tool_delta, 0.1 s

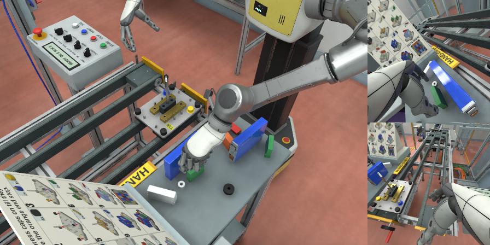R -145 642 925, 49 85 -19, -74 29 -60, 104, tips 9 -10 133, 25 112 135, 7 113 135, -11 113 131. L 35 733 444, 0 100 0, 76 0 65, 46, tips 12 -8 134, 16 -94 135, 7 -47 81, -11 -44 71. Base. Camera 815, 0 78 63, 100 0 0

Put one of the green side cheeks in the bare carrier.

R500500500 L500500504500500500501t500500500i500500500m500500500r500500499 B500500500
